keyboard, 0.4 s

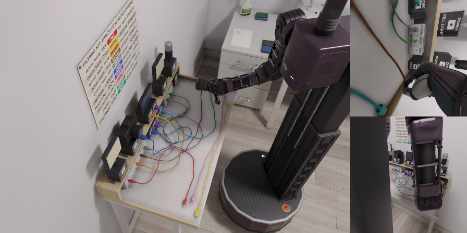R 144 1212 1171, 12 68 72, -99 1 15, 0, tips 11 32 104, 13 50 105, 5 37 57, -8 34 51, -16 30 48. Base. Camera 2048, 0 78 62, 100 0 0

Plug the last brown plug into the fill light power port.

> a36 r45 s37 q27
